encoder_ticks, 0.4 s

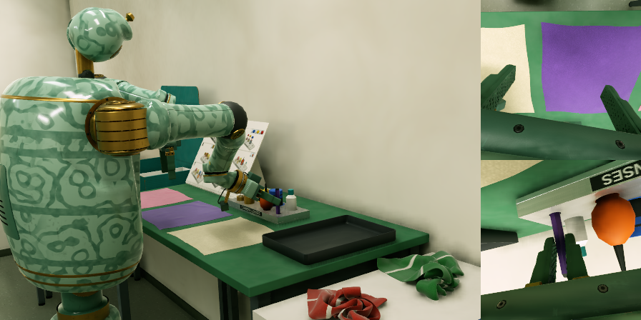R joints 97 -13 -131 71 -163 85 -81, 608 37 917, 83 -18 -52, 21 98 0, 13. L joints 119 59 -113 135 123 -94 89, 351 233 1015, 1 0 -100, 22 97 0, 110. Torso joints 337. Base. Camera -298 -1332 1336, 49 85 -17, 86 -51 -5
3149,1895,559,2854,194,3019,1132,13,3400,2721,760,3584,3442,973,3058,110,337,0,0,2048

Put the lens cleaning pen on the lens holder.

3142,1894,556,2848,190,3015,1136,3,3400,2721,760,3584,3442,973,3058,110,337,0,0,2048
